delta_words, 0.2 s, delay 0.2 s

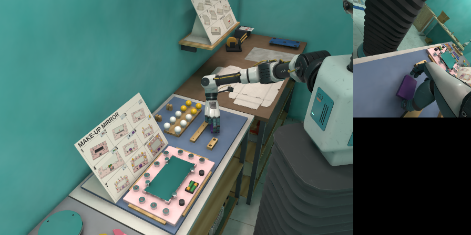R 172 981 1235, 0 100 0, 2 0 -100, 73, tips 15 3 124, 24 91 125, 6 90 126, -10 41 66, -21 39 60. Base. Camera 1024, -2 60 80, 100 3 0

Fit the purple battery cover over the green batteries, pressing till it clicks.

R down 9 tipaway 0 close 6t500505500i500494500m500495499r500500500l500500500 B500500500
